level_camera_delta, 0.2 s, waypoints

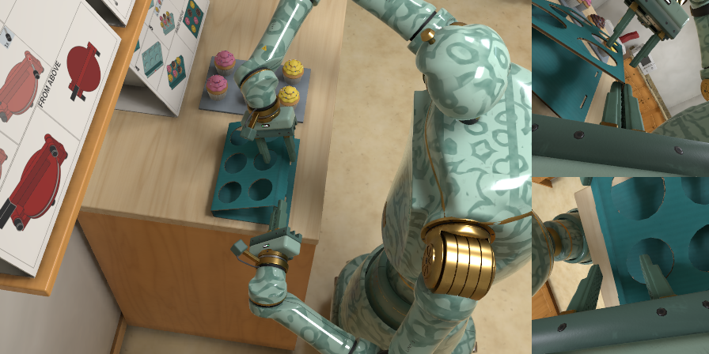R 60 1226 813, 27 91 -30, -94 32 13, 50. L 61 1245 693, 13 -1 99, 69 -71 -10, 2. Base. Camera 1326, 2 85 53, 100 -2 0

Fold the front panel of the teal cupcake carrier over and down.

R504512496500500500500 L500500500500500500498
